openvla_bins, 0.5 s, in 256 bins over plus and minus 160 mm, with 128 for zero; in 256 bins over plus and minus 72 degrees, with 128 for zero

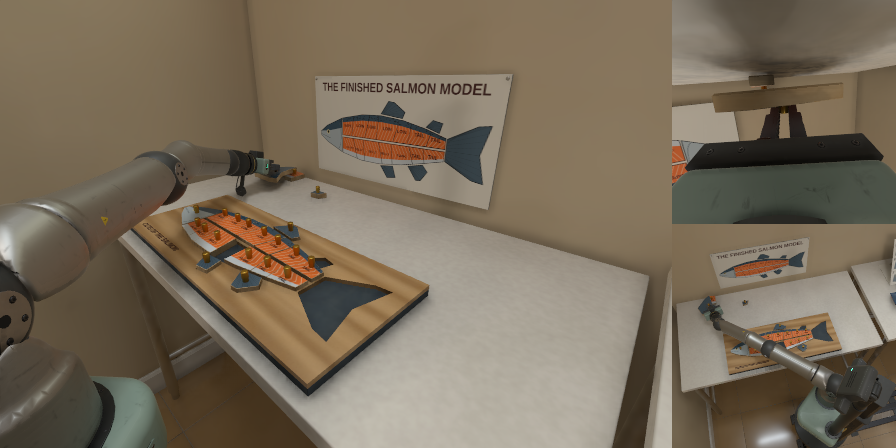R -215 -199 1158, 47 -9 88, -88 -19 45, 12. Base. Camera 1172, -2 -91 -42

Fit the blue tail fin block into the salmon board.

146 139 103 129 152 138 0 128 128 128
